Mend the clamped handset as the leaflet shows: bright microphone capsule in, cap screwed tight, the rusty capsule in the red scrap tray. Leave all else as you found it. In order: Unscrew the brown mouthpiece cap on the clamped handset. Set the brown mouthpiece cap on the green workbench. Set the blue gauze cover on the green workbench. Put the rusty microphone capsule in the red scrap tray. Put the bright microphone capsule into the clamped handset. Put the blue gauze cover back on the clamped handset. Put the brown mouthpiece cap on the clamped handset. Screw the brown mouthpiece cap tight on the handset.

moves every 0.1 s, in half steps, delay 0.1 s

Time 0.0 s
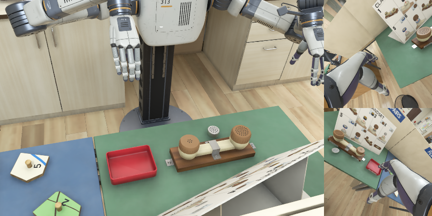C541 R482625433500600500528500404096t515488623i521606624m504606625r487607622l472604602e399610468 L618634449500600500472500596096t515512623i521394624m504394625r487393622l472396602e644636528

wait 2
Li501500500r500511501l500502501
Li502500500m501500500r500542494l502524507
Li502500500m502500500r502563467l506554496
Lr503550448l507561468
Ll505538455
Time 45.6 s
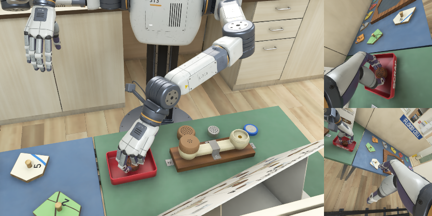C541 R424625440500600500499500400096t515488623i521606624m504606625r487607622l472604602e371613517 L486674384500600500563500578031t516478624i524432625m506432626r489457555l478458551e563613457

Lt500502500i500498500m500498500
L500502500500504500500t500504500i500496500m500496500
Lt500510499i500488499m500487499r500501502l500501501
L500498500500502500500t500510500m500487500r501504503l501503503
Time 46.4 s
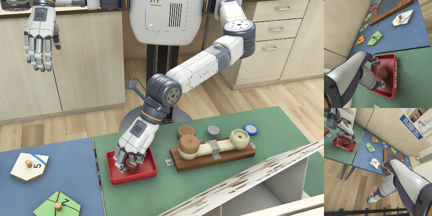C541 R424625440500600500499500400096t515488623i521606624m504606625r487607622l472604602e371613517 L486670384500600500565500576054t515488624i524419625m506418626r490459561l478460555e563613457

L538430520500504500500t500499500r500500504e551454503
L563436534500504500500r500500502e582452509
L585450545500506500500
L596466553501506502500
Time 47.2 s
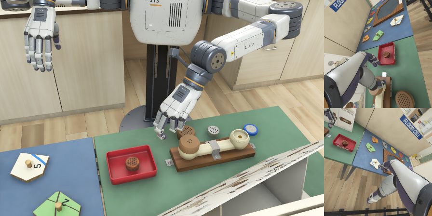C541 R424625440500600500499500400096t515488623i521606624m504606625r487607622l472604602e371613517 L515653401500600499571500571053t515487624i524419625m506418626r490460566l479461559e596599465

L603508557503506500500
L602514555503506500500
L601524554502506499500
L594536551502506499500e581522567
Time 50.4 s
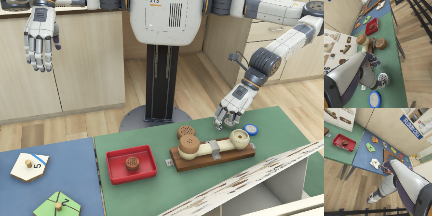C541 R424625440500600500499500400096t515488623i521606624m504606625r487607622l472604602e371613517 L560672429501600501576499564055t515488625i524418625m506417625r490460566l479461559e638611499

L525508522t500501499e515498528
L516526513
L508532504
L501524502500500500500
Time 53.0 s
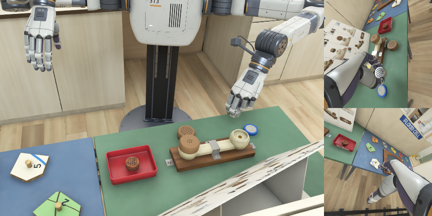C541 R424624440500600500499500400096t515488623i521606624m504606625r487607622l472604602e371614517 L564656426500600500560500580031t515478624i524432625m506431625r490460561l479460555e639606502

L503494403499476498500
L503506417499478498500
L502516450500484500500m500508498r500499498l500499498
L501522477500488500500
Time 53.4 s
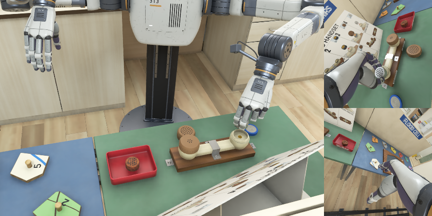C541 R424625440500600500499500400096t515488623i521606624m504606625r487607622l472604602e371613517 L565653408500600500545500589031t515478624i524432625m506432625r490459558l479460553e631603491

L501518494
Lr499499499l500499499
hold
hold
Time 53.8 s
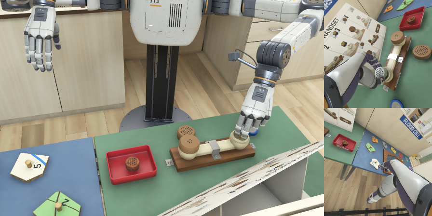C541 R424625440500600500499500400096t515488623i521606624m504606625r487607622l472604602e371613517 L566656405500600501540500592031t515478624i524432625m506432625r490458557l479459551e630603489

L500506500
L499512498
L499516498
L499516498
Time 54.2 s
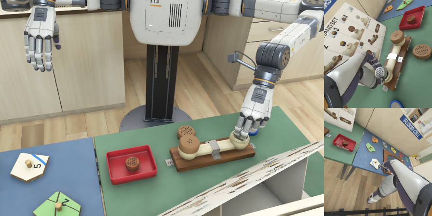C541 R424625440500600500499500400096t515488623i521606624m504606625r487607622l472604602e371613517 L565658405500600500540500592031t515478624i524432625m506432625r490458556l478459551e630604489

L500514500
L500512500
L500508500
hold
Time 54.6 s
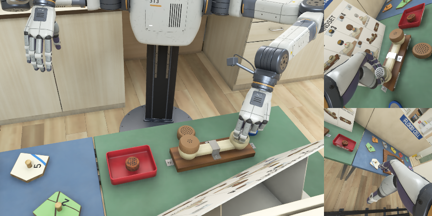C541 R424625440500600500499500400096t515488623i521606624m504606625r487607622l472604602e371613517 L565660405500600500540500592031t515478624i524432625m506432625r490458556l478459551e630605489

hold
L500502500500498500500t500491498i499504499m500504499
Lt501500500i500501500m500501500
L500502500500498500500t500502500i500498500m500498500
L500502500500498500500t500504500i500495500m500495500
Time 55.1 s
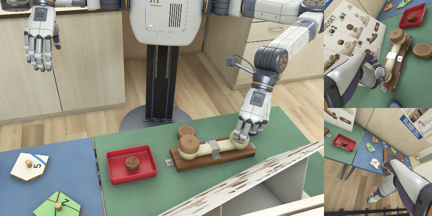C541 R424625440500600500499500400096t515488623i521606624m504606625r487607622l472604602e371613517 L565660405500600500539500592032t515479624i524432625m506432625r490458556l478459551e630605489

L500502500500496500500t500509500i500488500m500487500r500501502l500501501
L500500500500496500500t500514500i500485500m500480500r501503503l501502505
L500490500500490500500t500509500i500489500m501484500r500501506l500501504
L503478500500484500500t500503500m501495500r500501504l500501503
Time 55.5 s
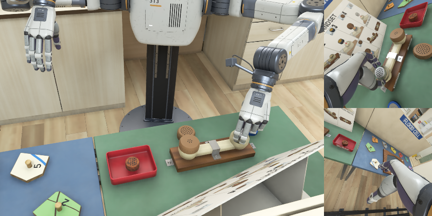C541 R424625440500600500499500400096t515488623i521606624m504606625r487607622l472604602e371613517 L565661405500600500537500593053t515488624i524420625m506419625r490459558l478460552e630605489

L507472507500476500500r500500503l500500502e502480506
L513472518500472500500m500503500r500500502e506478513
L528480537500466500500r500500502l501500502
L544488552500462500500r500500502
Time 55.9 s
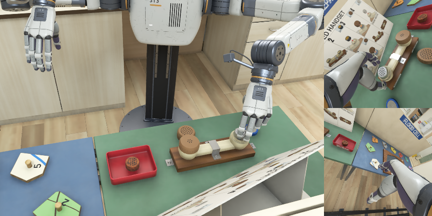C541 R424624440500600500499500400096t515488623i521606624m504606625r487607622l472604602e371613517 L566656406500600500523500597062t515491624i524415625m506414625r490460563l478461556e630602490

L554498563500460500500r500500502l500500502
L554506563500460500500r500500502l500500502
L545528554502458499500
L533550540502460499500
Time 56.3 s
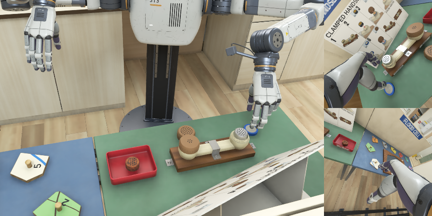C541 R424625440500600500499500400096t515488623i521606624m504606625r487607622l472604602e371613517 L576655418499600499496501600061t515491624i524415625m506415625r490460565l478461559e637603500

L519568523502464499500e499512496
L511570512502468499500
L503558505502474499500
L500540503500480500500
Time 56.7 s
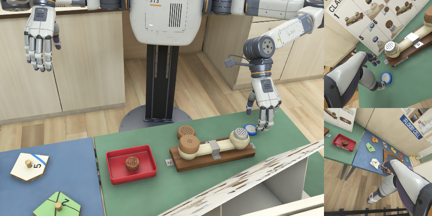C541 R424625440500600500499500400096t515488623i521606624m504606625r487607622l472604602e371613517 L581666424500600499471501596061t515491624i524415625m506415625r490460566l478461559e638605500

L500518500500488500500
L500506500
hold
hold
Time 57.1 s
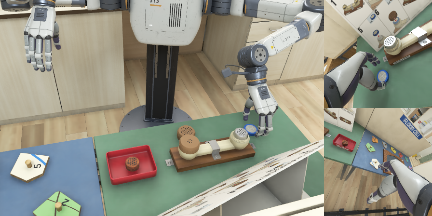C541 R424625440500600500499500400096t515488623i521606624m504606625r487607622l472604602e371613517 L581672424500600500461500592061t515491624i524415625m506415625r490460566l478461559e636607498

hold
L501508509
L504516517
L504526517
L503526508
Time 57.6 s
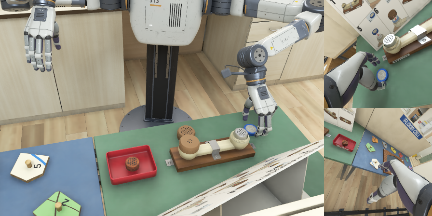C541 R424625440500600500499500400096t515488623i521606624m504606625r487607622l472604602e371613517 L581673426500600500461500592061t515491624i524415625m506415625r490460566l478461559e637608498

L500520500
hold
hold
hold
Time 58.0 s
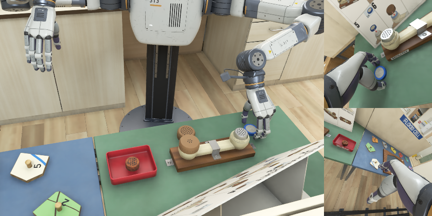C541 R424625440500600500499500400096t515488623i521606624m504606625r487607622l472604602e371613517 L581677426500600500461500592061t515491624i524415625m506415625r490460566l478461559e637609498

L501498502500498500500t500495500i500505500m500505500
L500498500
L500498500500496500500t500495500i500505500m500505500
Lt500496500i500505500m500505500
L500500500500496500500t500496500i500505500m500505500
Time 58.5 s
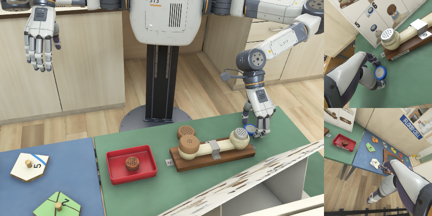C541 R424625440500600500499500400096t515488623i521606624m504606625r487607622l472604602e371613517 L581677426500600500460500592052t515487624i524420625m506420625r490460566l478461559e637609498

Lt500496500i500505500m500505500
L500500500500498500500t500496500i500505500m500505500
L500500500500498500500t500501500i500505500m500499500
L500500500500496500500t500499500i499500500m500501500
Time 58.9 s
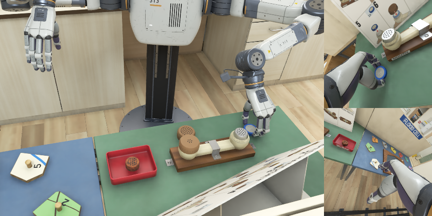C541 R424625440500600500499500400096t515488623i521606624m504606625r487607622l472604602e371613517 L581677426500600500458500591044t515484624i524425625m506425625r490460566l478461559e637609498

Lt500493499i499501499m500503499r500500499
L500490500t501486498i499504499m500506499r500500497l501500497
L498476501t501484497i500507499m500507498
L497454500t501486498r500500497e502478506
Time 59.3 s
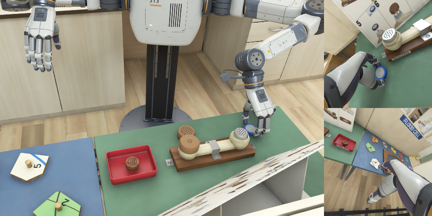C541 R424625440500600500499500400096t515488623i521606624m504606625r487607622l472604602e371613517 L581676426500600500457500590041t515482624i524426625m506426625r490460565l479461559e637609497

L498436497500502500500t500489498i499507499m500507499r500500497l501500498e499472506
L492416489t501488498i499507499l501500498e497466502
L485410479500502500500i499507499r500500497l500500498e489468491
L472422463500504500500t502486497l500500498e477468474
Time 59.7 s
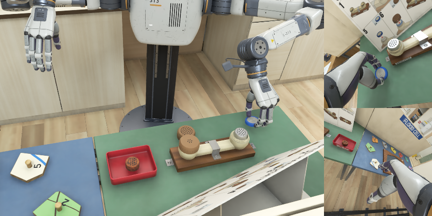C541 R424625440500600500499500400096t515488623i521606624m504606625r487607622l472604602e371613517 L581664426500600500457500590033t515478624i524430625m506430625r490460561l479461555e637604498

L460442450r500499497l500500498e462468456
L450470435502504499500e450474442
L445490429l500499498e440484435
L450504435500502500500e445494443
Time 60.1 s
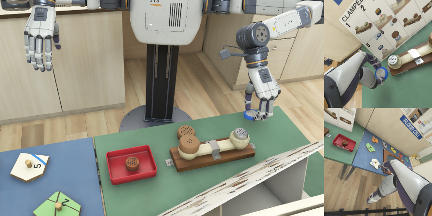C541 R424624440500600500499500400096t515488623i521606624m504606625r487607622l472604602e371613517 L574652416500600500459500591033t515478624i524430625m506430625r490459558l479461553e630598491

L460508447498502501500r499499499e459500458
L478516469e476504476
L491520487r500499499l500499499
L499516498
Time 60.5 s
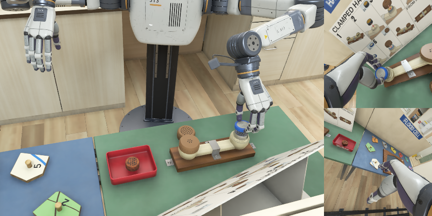C541 R424625440500600500499500400096t515488623i521606624m504606625r487607622l472604602e371613517 L565653405500600500461500592033t515478624i524430625m506430625r490459557l479460551e621597481

hold
Lt503486497r499499499l500499500
hold
hold
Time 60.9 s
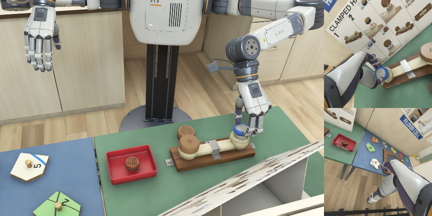C541 R424625440500600500499500400096t515488623i521606624m504606625r487607622l472604602e371613517 L565655405500600500461500592033t515478624i524430625m506430625r490458556l478458551e621598481

L503502493508502504500
L504504488514502510500
L505504489519500513500
L503502493518500512500
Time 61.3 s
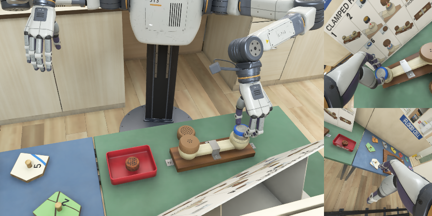C541 R424625440500600500499500400096t515488623i521606624m504606625r487607622l472604602e371613517 L566655404498600503462496592033t516478624i524430625m506430625r489457556l478458551e620599480

L502506499513500508500
L500510500
L500514500
L502512499
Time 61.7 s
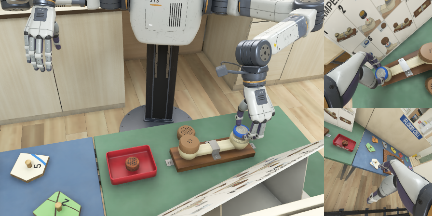C541 R424625440500600500499500400096t515488623i521606624m504606625r487607622l472604602e371613517 L566657404491599514462484591033t516478624i524430625m506430625r489457556l478458551e620600480

hold
hold
L500500500
hold
hold
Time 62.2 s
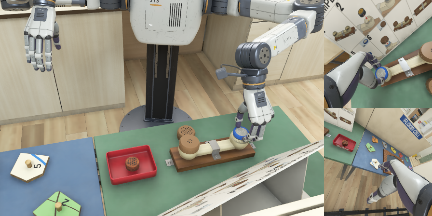C541 R424625440500600500499500400096t515488623i521606624m504606625r487607622l472604602e371613517 L566658404491599514462484591033t516478624i524430625m506430625r489457556l478458551e620601479

L500500500500498500500t501493499i499503500m500503500
Lt500501500i500501500m500501500
L500500500500496500500t500502500i500498500m500498500
Lt500504500i500496500m500495500
L500500500500496500500t500510500i500489500m500488500r500501502l500501501
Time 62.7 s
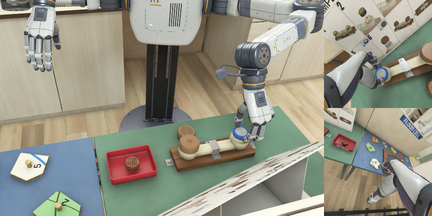C541 R424625440500600500499500400096t515488623i521606624m504606625r487607622l472604602e371613517 L566658404490599513460484590036t516480624i524429625m506429625r489457556l478458551e620601479

L500498500t500515500i500483500m500483500r501503503l501503503
L498488501499494498500t499512500m500487500r500502506l501502506
L497478502495492496500r500501504l501502505
L480476509494486495500r500500503l500500502
